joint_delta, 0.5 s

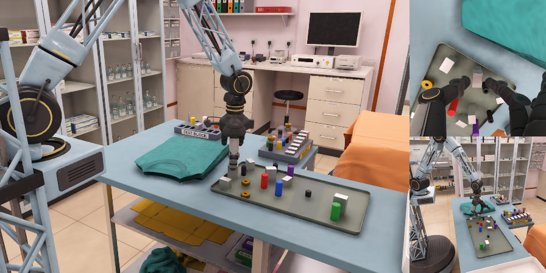R joints 32 33 -2 115 6 31 -66, 560 -318 73, 4 2 -100, 89 45 4, 30, tips 0 -28 176, 30 125 156, 0 26 178, -30 125 157. Torso joints 504. Base. Camera -392 -756 537, 81 47 -34, 50 -86 0

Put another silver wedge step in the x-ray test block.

R501512502500501487500485t500509500i500501500m500493500r500499501 B500500500
